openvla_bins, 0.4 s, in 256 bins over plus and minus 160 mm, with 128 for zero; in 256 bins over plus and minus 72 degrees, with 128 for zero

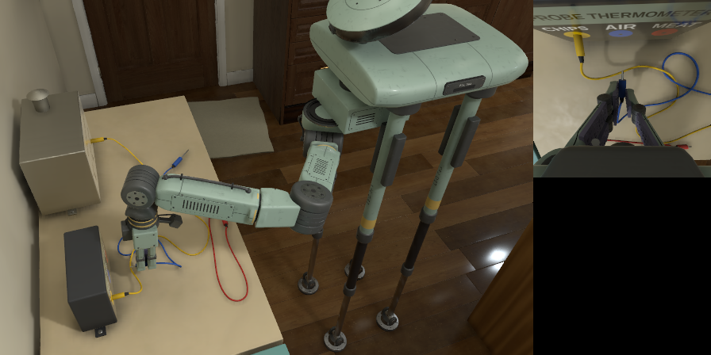R -290 199 1117, -13 74 66, -30 -67 68, 11. Base. Camera 1859, 3 -72 -69

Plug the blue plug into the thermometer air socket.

109 137 127 128 126 126 0 128 128 128
